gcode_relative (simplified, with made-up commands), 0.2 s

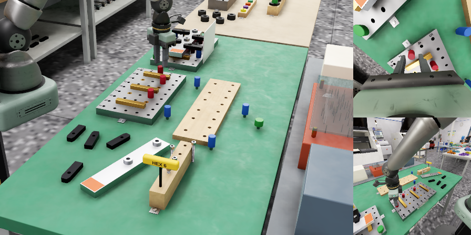R 488 -229 892, 0 0 -100, -18 -98 0, 35. Base. Camera -694 -1235 1547, 68 53 -50, 63 -78 3

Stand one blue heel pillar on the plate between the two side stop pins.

G91 G1 X3.6 Y-22.4 Z15.8
